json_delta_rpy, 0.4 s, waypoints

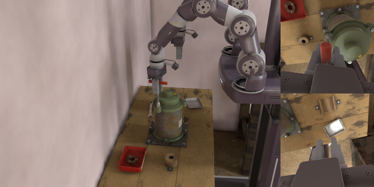R 347 -263 1072, 0 0 -100, -13 -99 0, 18. L 447 93 1046, -1 0 -100, -42 -91 0, 24. Base. Camera 355 1351 1728, 12 -87 -48, -99 -11 -5

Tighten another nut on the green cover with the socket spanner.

{"right": {"position": {"x": -0.2, "y": -0.2, "z": 0.1}}, "left": {"position": {"x": -0.7, "y": -0.5, "z": 0.2}, "rotation": {"roll": 0.1, "pitch": -0.2, "yaw": 15.1}, "grip": 0.00}, "base": {"forward": 0.1, "left": -0.1, "turn_left": 0.0}}
